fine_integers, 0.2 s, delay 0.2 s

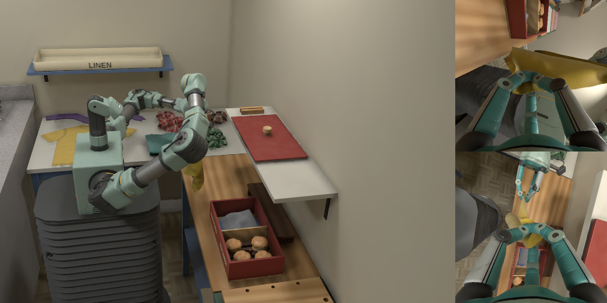R 407 64 380, 15 48 -87, 97 -26 2, 0, tips 0 -6 147, 5 2 148, -4 8 149. L 414 165 215, -2 -92 -40, 47 -36 80, 0, tips 0 5 148, 6 -3 149, -8 -5 149. Base. Camera 127 -1540 1156, 22 85 -49, 97 -22 4
40697,6405,38035,-22003,-16956,-6053,0,0,-590,14729,504,234,14835,-435,831,14894,41357,16492,21544,19419,4783,-3352,0,0,514,14799,617,-301,14865,-788,-533,14851,0,0,0

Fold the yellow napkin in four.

40219,7222,37301,-19839,-18812,-7351,3412,0,1783,13156,-2544,-1455,12247,2415,-1369,12251,40730,20178,23279,20910,5243,-2806,3421,0,-2014,13209,-2502,1470,12273,2263,1352,12378,-2,-14,-4
